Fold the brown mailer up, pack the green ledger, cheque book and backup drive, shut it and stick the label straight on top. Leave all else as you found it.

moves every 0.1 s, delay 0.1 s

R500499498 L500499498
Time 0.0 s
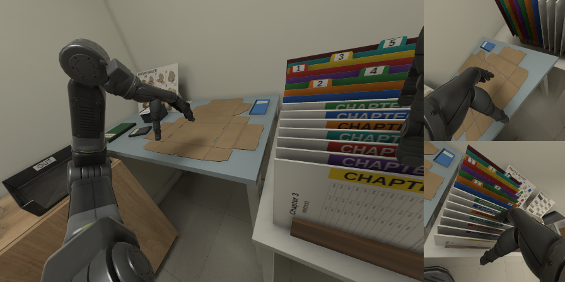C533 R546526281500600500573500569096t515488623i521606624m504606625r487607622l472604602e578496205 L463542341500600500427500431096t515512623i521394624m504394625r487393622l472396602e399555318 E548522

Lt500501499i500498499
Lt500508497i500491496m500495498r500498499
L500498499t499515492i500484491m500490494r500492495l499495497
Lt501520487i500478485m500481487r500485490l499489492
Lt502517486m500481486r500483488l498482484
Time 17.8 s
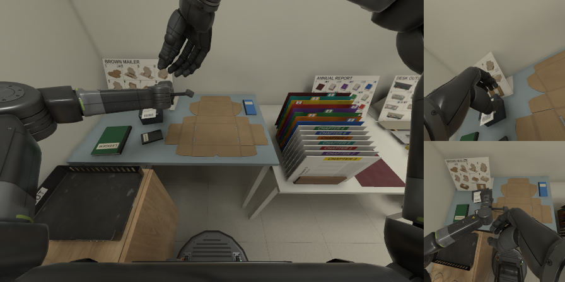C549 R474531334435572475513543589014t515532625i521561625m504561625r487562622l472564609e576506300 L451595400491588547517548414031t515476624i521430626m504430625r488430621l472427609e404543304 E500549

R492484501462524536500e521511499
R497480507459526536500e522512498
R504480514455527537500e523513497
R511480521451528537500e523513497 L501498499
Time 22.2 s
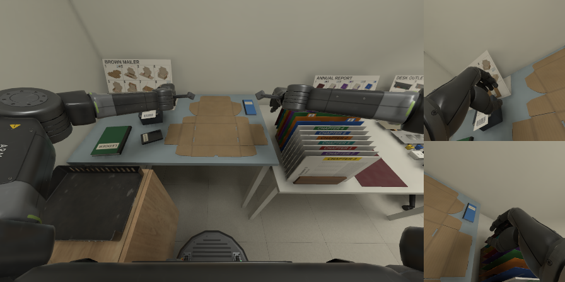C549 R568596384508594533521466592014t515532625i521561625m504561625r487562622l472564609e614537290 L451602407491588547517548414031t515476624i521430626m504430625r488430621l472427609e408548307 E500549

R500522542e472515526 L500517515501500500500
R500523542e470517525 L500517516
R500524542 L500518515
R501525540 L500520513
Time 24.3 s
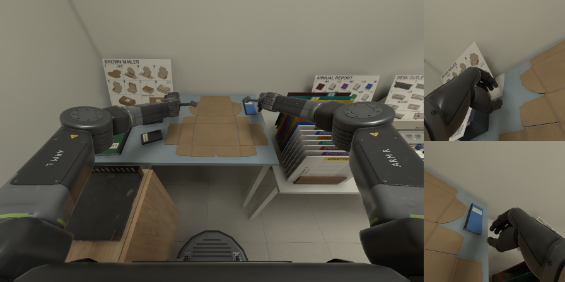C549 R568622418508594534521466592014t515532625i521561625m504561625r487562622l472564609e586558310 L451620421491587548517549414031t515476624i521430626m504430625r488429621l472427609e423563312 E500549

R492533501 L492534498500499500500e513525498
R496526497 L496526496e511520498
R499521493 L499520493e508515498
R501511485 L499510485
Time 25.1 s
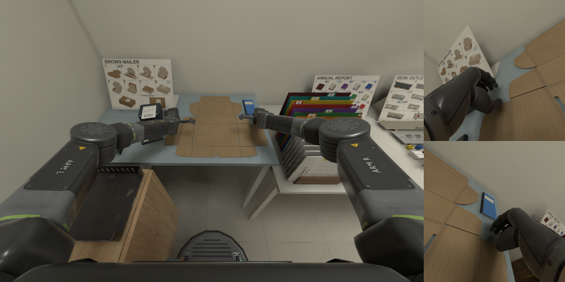C549 R564641411507594534520465592011t515535624i521561625m504561625r487562622l472564609e586568308 L447640412490587548518549415028t515473624i521430626m504430625r488429621l472427609e419572309 E500549

R499499460t500496501 L499500460t500505501e473494490
R499499461t499495501e525493487 L498500461t500505501e476497489
R498500461e522494487 L497501462t500505501e477498489
R495500463e518497489 L494501464t500505501e479498488
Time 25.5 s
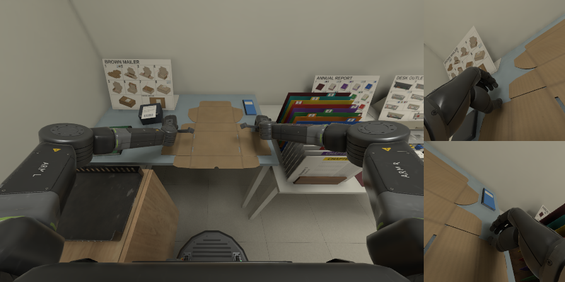C549 R564641395507594534520465592012t515534624i521561625m504561625r487562622l472564609e599565303 L447640397490587548518549415029t515474624i521430626m504430625r488430621l472427609e407570304 E500549

R492500466t500496501e513500491 L491501466t500505500e479498488
R491500471e509500493 L490501470e481498488
R491501475e507500494 L491501474t499505500e484499489
R495500484 L494501483
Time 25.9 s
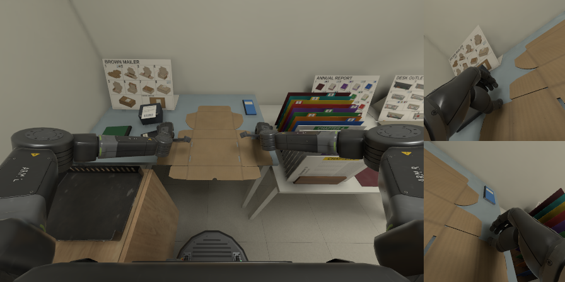C549 R562641382507594534520465592014t515532625i521561625m504561625r487562622l472564609e605564299 L444640383490587548518549415031t516476624i521430626m504430625r488430621l472427609e398568300 E500549

R498501493t500497500
hold
Lt498504501
R500499499 L500499500
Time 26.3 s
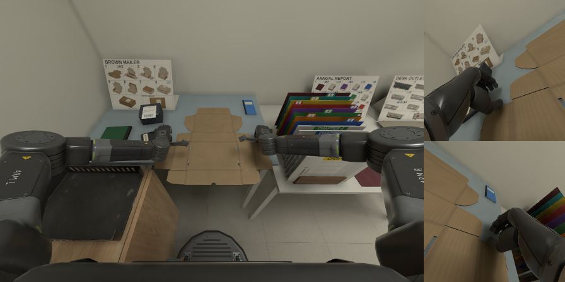C549 R560642378507594534520466592014t515532624i521561625m504561625r487562622l472564609e606564298 L443640380490587548518549415031t516476624i521430626m504430625r488429621l472427609e396568298 E500549

R500491501500499500500 L501487502
R500483504t499496501m500501500r500501500l500501500 L503474505500498499500t498507500i500497500m500497500r500497500l500497500
R498479503500499500500t500499500 L508472505500490491500t500504500i500496500m500496500r500496500l500496500e505490506
R494483498499498500500t500499500i500503500m500504500r500504500l500503500 L512480504499481482500t501499500i500498500m500498500r500498500l500498500e512499509
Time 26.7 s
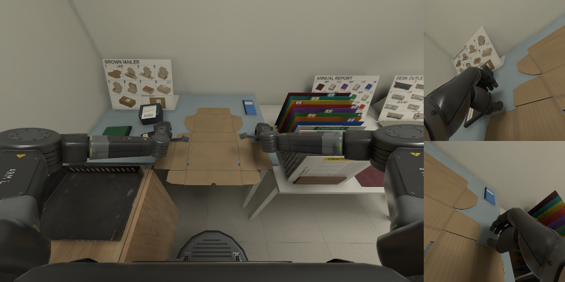C549 R560637379507594534519466592017t515529625i521561625m504562625r487562622l472564609e607563297 L444633381491587547521548415038t514482625i521429626m504429625r487428622l472426609e395566297 E500549

R485490489497496500500i500504500l500503500 L515486503498477477500t501502500i500494500m500494500r500494500l500494500e514504509
R477495482496495500500 L514486504498477476500t501500500i500497500m500498500r500498500l500498500e515506509
R472498479495494500500t500496500i500505500m500504500r500504500l500504500 L514484506499477476500t500506500i500493500m500493500r500493500l500493500e515504509
R471498478495494500500t500498500i500502500m500502500r500502500l500502500 L512483507499477477500t500501500i500499500m500499500r500499500l500499500
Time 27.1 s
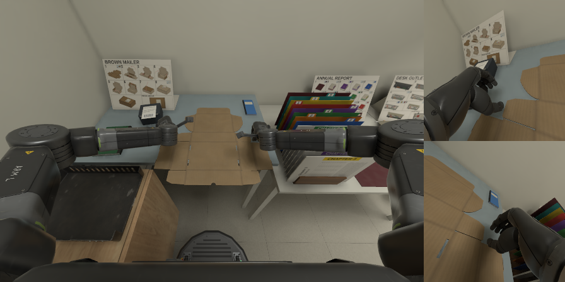C549 R553634374505595530514470594021t515529625i521565625m504565625r487566622l472567609e607559298 L450627383505589545561533428044t515483625i521424626m504424626r487423622l472421609e400566301 E500549

R470498479495493500500t500494500i500506500m500506500r500506500l500506500e492493507 L511483507499477477500t500506500i500494500m500494500r500494500l500495500
R470498479495493500500t500498500i500501500m500502500r500502500l500502500 L510482507498476476500t500501500i500499500m500499500r500499500l500499500
R471498479495494500500t500493500i500506500m500506500r500507500l500507500 L508482509498476477500t500506500i500494500m500494500r500494500l500495500
R471498478495494500500t500498500i500501500m500501500r500501500l500502500 L507481510499477477500t500502500i500499500m500499500r500498500l500498500
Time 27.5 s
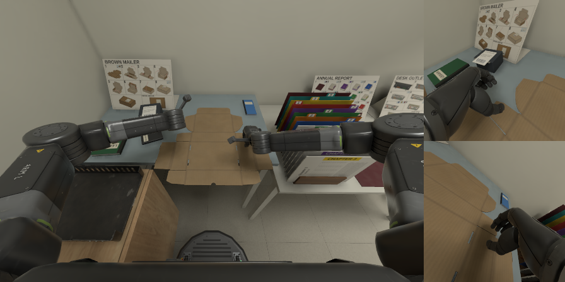C549 R541634365503597523504477597030t515524625i521570625m504570625r487570622l472572609e604557300 L455620386520586547589505454053t515487625i521419626m504419626r487419622l472417609e406568304 E500549

R472499479495493500500t500493500i500507500m500506500r500506500l500506500 L506481509499477477500t500507500i500493500m500493500r500493500l500493499e512499506
R471498479495493500500t501499500i500502500m500501500r500501500l500501500 L504481509499477476500t500502500i500498500m500498500r500498500l500498500e511497506
R471498479495494500500t501494500i500507500m500507500r500506500l500506500 L503480510499477476500t500507500i500493500m500493500r500493500l500494499
R471498479495494500500t500499500i500501500m500501500r500501500l500501500e483497510 L500481510498479476500t500504500i500496500m500496500r500497500l500498500
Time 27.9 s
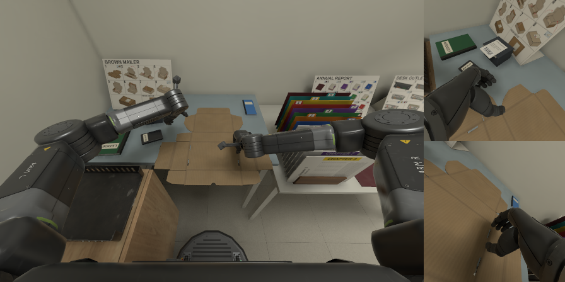C549 R528634356501599516495484599040t515519625i521575626m504574625r487575622l472577609e600557303 L458613391531578555595472486063t515492625i521414626m504414626r487414622l472411609e411568307 E500549

R471499479495494500500t500493500i500506500m500507500r500506500l500506500e483496510 L498486509499488476500t500509500i500491500m500491500r500492500l500493497
R471498479495493500500t500498500i500501500m500501500r500502500l500501500 L495490508501498476500t500512500i500488500m500488500r500489500l500491496
R471498479495493500500t500493500i500506500m500507500r500507500l500507500 L492496507503510476500t500511499i500491500l500492497
R472499480496494500500t500498500i500501500m500501500r500502500l501502500 L490499507505518475500i500495499r500493500l500493497
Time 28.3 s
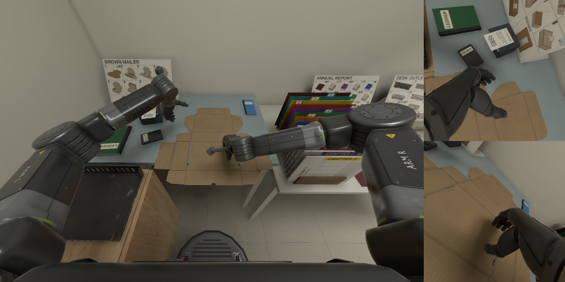C549 R518633348500600510487490599050t515515625i521579626m504580625r487580622l472582610e593556307 L458608395545567559583444500081t514501625i521404626m504405626r487405622l472406607e409569306 E500549

R477503483497495500500t500493500i500507500m500506500r500506500l501506499 L488502508506521475500
R483507487498496500500t500498500i500502500m500501500r500501500l500501500 L488503510506522475500
R488511491499497500500t500493500i500507500m500507500r500507500l500504500e487505505 L489505512506522475500i500499500
R492513493500498500500t500494500i500506500m500506500r500506500l500503500 L489506512506520476500
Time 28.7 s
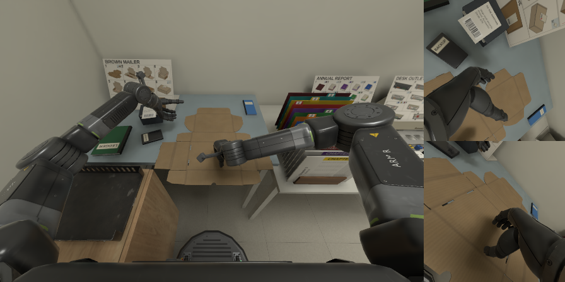C549 R508635341500600505479495598060t515509625i521584626m504584625r487584622l472587609e588558310 L455607399583536543549417474093t514507624i521399625m504399626r487398622l472399604e401576298 E500549

R496513495503499500500 L494506509505515484500
R500512496506500500500l500503499 L499504505503509494500
R501508494513500501500 L502503503501507500500
R501504493519500501500 L502503503500506501500
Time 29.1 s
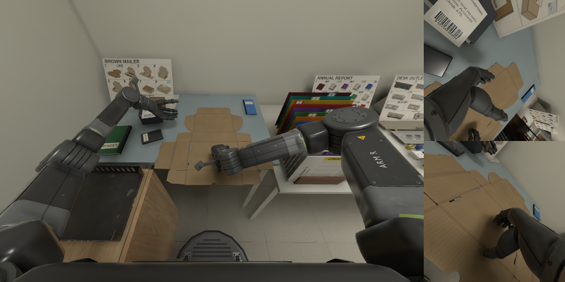C549 R506641339500599511478489597071t515503625i521590626m504590625r487590622l472591609e584561310 L453609402595517527526411462094t515508624i521399625m504399626r487398622l472399604e406580299 E500549

R501503492522500500500 L503504503500506501500
R501504493522500500500e490522498 L502505504500505501500
R501504494523500500500e487522498 L501504505500505500500
R501504494521500500500e488521498 L505504503500505500500
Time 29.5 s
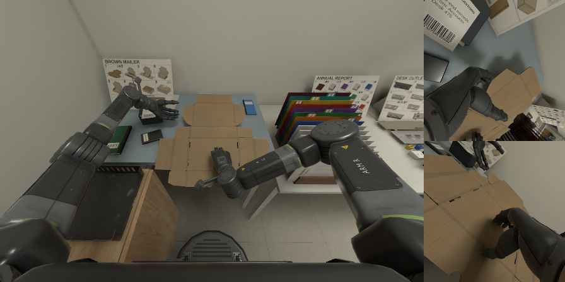C549 R506642338499592540478461589071t515504625i521590626m504590625r487590622l472592608e582571310 L453612404597518518524412460094t515508624i521399625m504399626r487398622l472399604e413578305 E500549

R501503496514500500500 L522504503500504500500
L540502503
L551501503
L548502502
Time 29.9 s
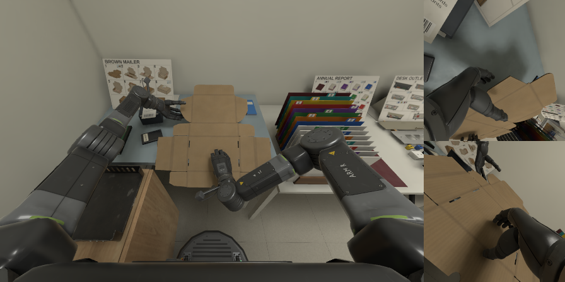C549 R506642337499584554478447582072t515503625i521590626m504590625r487590622l472592608e578577309 L464613406598517514521412458094t515508624i521399625m504399626r487398622l472399604e423575309 E500549

L531500502
Rt500501499 L511499500
hold
hold
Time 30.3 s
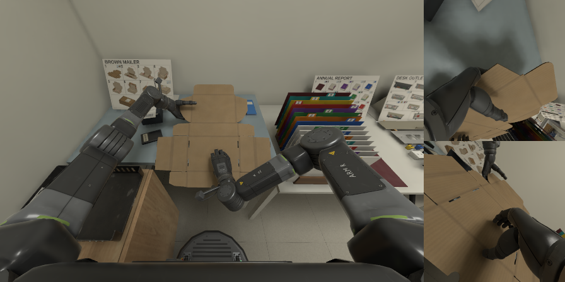C549 R506642337499584554478447582072t516503624i521590626m504590625r487590622l472592608e578577309 L475614407598517514522412459093t515508624i521399625m504399626r487398622l472399604e428576310 E500549

hold
hold
Rt500502501 L502499498
L502498498
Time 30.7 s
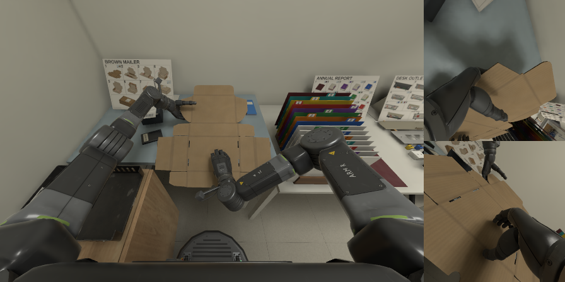C549 R506642337499584554478447582072t515503624i521590626m504590625r487590622l472592608e578577309 L474614407598517514522412459093t515508624i521399625m504399626r487398622l472399604e428577310 E500549

hold
hold
hold
R501499502492500500500 L501501496502500501500m500499500
R501499504483500499500 L501503493504501501500
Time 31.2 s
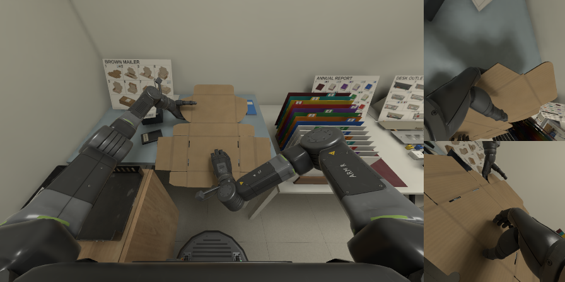C549 R506642337499584554478447582072t515503624i521590626m504590625r487590622l472592608e578577309 L475614407598517514522412459093t515508624i521399625m504399626r487398622l472399604e428577310 E500549

R500498506476500499500t499502500e511476503 L500504491504501501500
R499498505473500500500t499500500m500501500r500501500l500501500e508472504 L501503491504501500500t501501500i500499500m500499500r500499500l500499500e485509492
R500499506471501500500t500499500e506471504 L501503491505501500500
R501500506471500499500 L501503491505501501500i500499500
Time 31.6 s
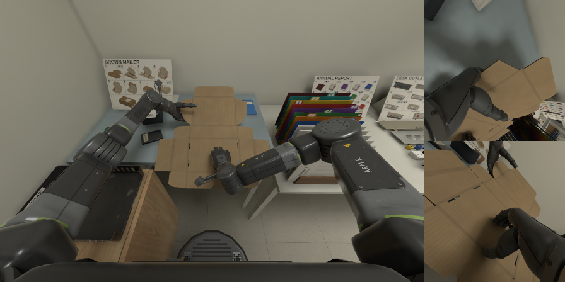C549 R506642339500596526478474594070t515505625i521590626m503589625r487591622l472592608e582568310 L475616404597518514522414454094t515508624i521398625m504398626r487398622l472399604e422581307 E500549

R501502505473500499500m501502501 L501503492504501501500
R501505504476500499500 L501503493504501500500
R501506501483500499500i500501500 L501502496
Rm501503501
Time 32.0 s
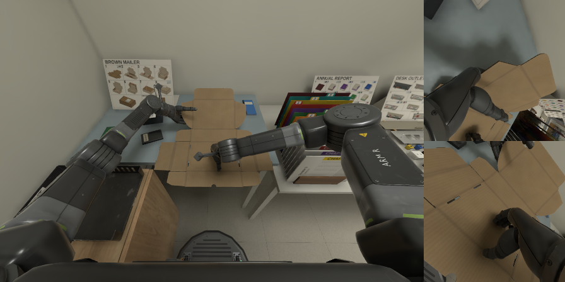C549 R506641341501600491478509597071t515504625i521590625m503589625r487591622l472592608e583559312 L475618401598517513522417448096t515509624i521397625m504398626r487398622l472399604e417585304 E500549

Rm501504501
R501508496i500502500m502505501
L501496496502501502500t500502500i500499500m500498500r500498500l500498499
R501508496498500499500i500503500m502506501 L502488484510505506500
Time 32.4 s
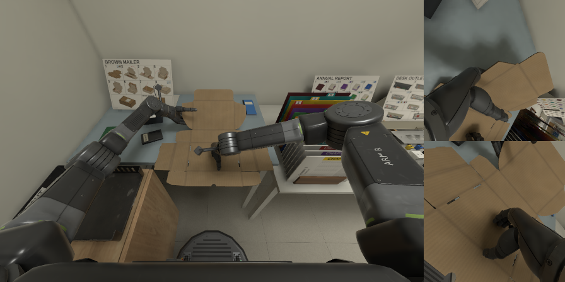C549 R505641341501599486478514597070t515504625i521589625m503588625r487591622l472592608e583558312 L475618401598517513521418447096t515509624i521397625m504398626r487398622l472398604e417586303 E500549

R501508496499500499500 L504479470519510510500t500501500i499500500r500499500l500499500
L503479465524516512500t500501500i499500500m500498500r500498500l500499500
R501509496499499499500i500504500m501507502 L500486469524522512500m500499500r500499500
R501509496500499500500 L498491474524524512500t500502499i500499499m500498499r500498500l500499499
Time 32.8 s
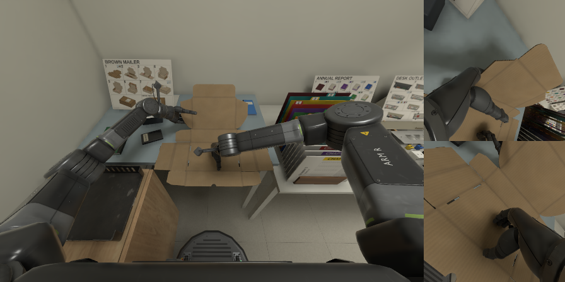C549 R506641341501599487479513597071t515504625i521590625m504589625r487591622l472592608e583558312 L476612391596527505522435427096t515510624i521395624m504396626r487396622l472397603e406588296 E500549

L498492477524525512500
R502509496499500499500i501503499 L496494477523526511500t500502499i501499499m500497499r500498499l500497498
R501509496499500499500m501507501 L494496476521528511500t500499500i501501500m500502500r500502500l499499499
R501509495499499500500 L492498476520529510500t500503499i501495498m500498499r500497499l499496498
